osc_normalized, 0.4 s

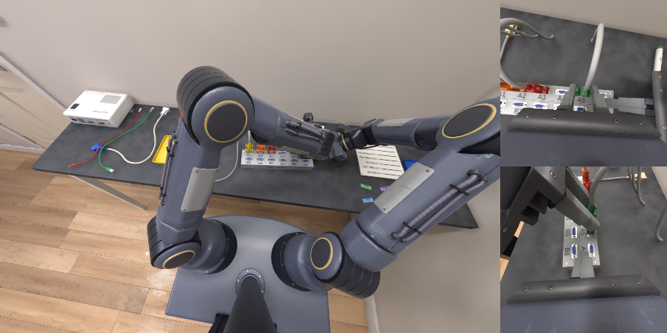R 447 -190 850, -7 72 -69, 99 11 1, 0. L 457 -121 888, 57 7 -82, 10 -99 -1, 30. Camera 36 8 1432, 49 7 -87, 14 -99 0

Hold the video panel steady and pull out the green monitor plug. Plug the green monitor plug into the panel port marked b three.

[0.000, 0.001, 0.000, 0.000, 0.000, 0.000, 1.00, 0.001, 0.000, 0.032, 0.000, 0.000, 0.000, 1.00]
